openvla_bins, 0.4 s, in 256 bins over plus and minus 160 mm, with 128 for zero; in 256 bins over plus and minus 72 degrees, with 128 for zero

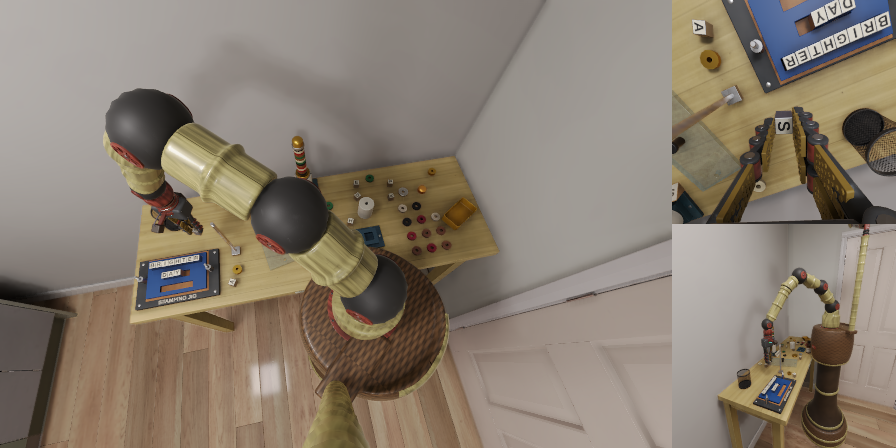R -496 13 1001, -1 43 90, -99 -15 6, 21. Camera 1070, 1 -43 -90

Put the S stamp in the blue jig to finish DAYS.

115 146 103 127 141 154 26
